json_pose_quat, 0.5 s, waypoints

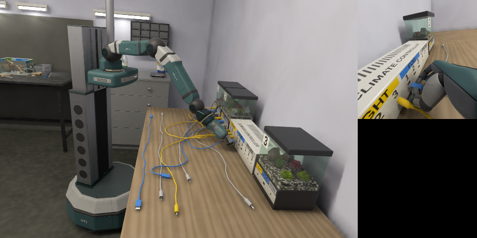R 818 -229 26, 65 35 -68, 42 -91 -7, 4, tips 17 32 108, 18 58 109, 7 45 62. Base. Camera 834 -1240 491, -25 90 -35, 95 29 8
{"arm": {"position": [0.818, -0.229, 0.026], "rotation": [0.114, -0.898, -0.182, -0.383], "gripper": 0.004, "thumb": [0.017, 0.032, 0.108], "index": [0.018, 0.058, 0.109], "middle": [0.007, 0.045, 0.062]}, "base": [0.000, 0.000, 0.000]}

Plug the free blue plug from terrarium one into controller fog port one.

{"arm": {"position": [0.810, -0.232, 0.027], "rotation": [0.112, -0.898, -0.180, -0.385], "gripper": 0.000, "thumb": [0.020, 0.055, 0.092], "index": [0.024, 0.034, 0.091]}, "base": [0.000, 0.000, 0.002]}
